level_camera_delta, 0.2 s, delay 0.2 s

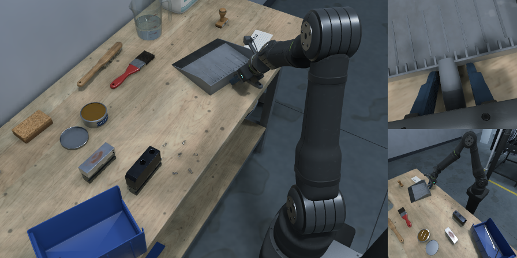R 163 963 1022, -37 83 42, 75 0 66, 44. Camera 1883, 0 77 63, 100 0 0

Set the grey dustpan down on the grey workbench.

R501497498500500499526
